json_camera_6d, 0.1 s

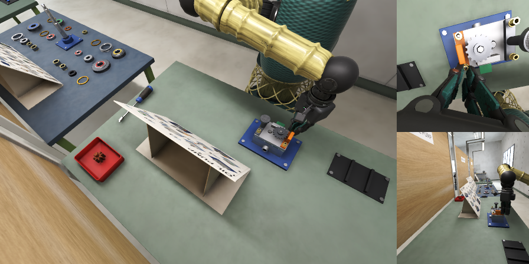R 345 -16 645, 7 52 85, -39 -77 50, 9. Base. Camera 674, -8 -52 -85
{"arm": {"position": [0.345, -0.016, 0.645], "rotation": [-0.916, 0.373, -0.148, -0.394, -0.769, 0.503], "gripper": 0.009}, "base": [0.000, 0.000, 0.000]}

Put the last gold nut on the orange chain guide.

{"arm": {"position": [0.344, -0.017, 0.643], "rotation": [-0.917, 0.369, -0.154, -0.394, -0.766, 0.507], "gripper": 0.019}, "base": [0.000, 0.000, 0.000]}
